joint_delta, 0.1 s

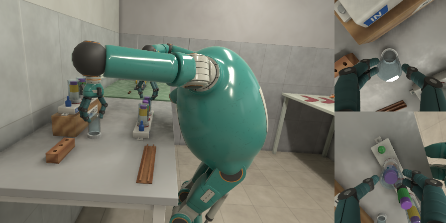R joints 106 64 -72 131 -80 87 99, 353 -121 133, 0 0 -100, -99 15 0, 51, tips 0 -34 146, 12 35 147, -12 34 147. L joints 98 68 -74 109 -87 85 -47, 472 197 89, 0 0 -100, -34 -94 0, 49, tips 0 34 145, 12 -33 146, -12 -33 147. Torso joints 434. Base. Camera -35 958 386, 23 -93 -28, -96 -26 7

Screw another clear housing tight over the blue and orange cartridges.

R522521524493544522482509t500496500i500503500m500504500 L498499499500498498500481t500495500i500505500m500505500 B500500500
